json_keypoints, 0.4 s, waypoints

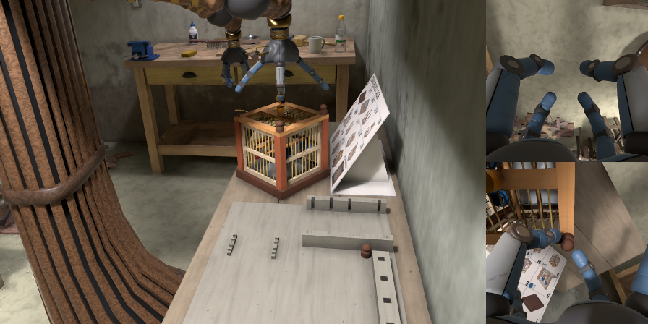R 588 252 254, 0 0 -100, 5 100 0, 33, tips 0 -26 179, 145 0 158, 0 26 179, -146 0 158. L 367 940 107, -1 0 -100, 67 -74 -1, 60, tips 0 40 179, 40 0 179, 0 -40 178, -40 0 178. Camera 584 -1123 673, -9 89 -44, 100 7 -7
{"right": {"points": [588.2, 251.8, 373.6, 586.7, 225.5, 253.7, 589.5, 278.0, 253.6], "thumb": [0.0, -26.3, 179.2], "index": [145.2, 0.1, 157.7], "middle": [-0.1, 25.9, 179.2], "ring": [-145.7, 0.1, 157.6]}, "left": {"points": [368.3, 940.0, 226.8, 394.4, 910.4, 106.5, 340.6, 970.0, 107.0], "thumb": [0.0, 40.0, 178.9], "index": [39.9, 0.2, 178.7], "middle": [0.0, -39.9, 178.4], "ring": [-39.9, 0.1, 178.5]}}

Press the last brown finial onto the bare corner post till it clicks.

{"right": {"points": [613.1, 245.7, 401.3, 607.1, 219.8, 281.3, 618.7, 271.1, 281.2], "thumb": [0.0, -26.2, 179.3], "index": [145.5, 0.1, 157.8], "middle": [-0.2, 25.7, 179.2], "ring": [-145.1, 0.0, 158.0]}, "left": {"points": [368.1, 939.9, 226.9, 394.0, 910.5, 106.7, 340.5, 969.8, 107.2], "thumb": [0.0, 40.0, 178.5], "index": [40.0, 0.2, 178.6], "middle": [0.0, -40.0, 178.4], "ring": [-40.0, 0.1, 178.5]}}
